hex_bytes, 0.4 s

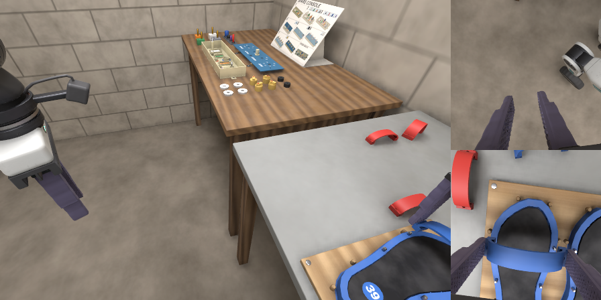R 377 363 157, 0 100 -1, 25 -1 -97, 115. L -267 326 227, 0 100 0, 61 -1 -79, 35. Base. Camera 440, 0 66 75, 100 0 0

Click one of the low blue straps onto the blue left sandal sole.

7E47DF8058008008002D1800800800800800800B93800800800
